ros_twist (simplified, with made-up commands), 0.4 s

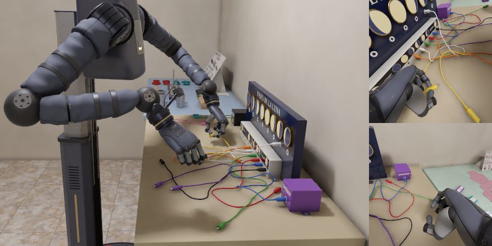R 335 -329 138, 22 26 -94, 77 -64 0, 10, tips 17 29 107, 18 65 107, 7 43 74, -10 40 66, -21 39 59. L 394 202 32, -28 -21 -94, -84 52 14, 0, tips 18 -36 106, 18 -57 108, 7 -45 63, -10 -42 56, -22 -42 51. Base. Camera 375 -1307 558, -6 95 -30, 100 8 2

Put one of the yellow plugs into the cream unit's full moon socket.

right_twist: {linear: {x: 0.000, y: 0.000, z: 0.000}, angular: {x: 0.00, y: 0.00, z: 0.00}}
right_gripper: {position: 0.010}
right_thumb: {thumb_x: 0.000, thumb_y: 0.000, thumb_z: 0.000}
right_index: {index_x: 0.000, index_y: 0.000, index_z: 0.000}
right_middle: {middle_x: 0.000, middle_y: 0.000, middle_z: 0.000}
right_ring: {ring_x: 0.000, ring_y: 0.000, ring_z: 0.000}
right_little: {little_x: 0.000, little_y: 0.000, little_z: 0.000}
left_twist: {linear: {x: 0.021, y: -0.021, z: 0.007}, angular: {x: 0.05, y: 0.08, z: 1.32}}
left_gripper: {position: 0.000}
left_thumb: {thumb_x: 0.000, thumb_y: 0.000, thumb_z: 0.000}
left_index: {index_x: 0.000, index_y: 0.000, index_z: 0.000}
left_middle: {middle_x: 0.000, middle_y: 0.000, middle_z: 0.000}
left_ring: {ring_x: 0.000, ring_y: 0.000, ring_z: 0.000}
left_little: {little_x: 0.000, little_y: 0.000, little_z: 0.000}
cmd_vel: {linear: {x: 0.000, y: 0.000}, angular: {z: 0.000}}
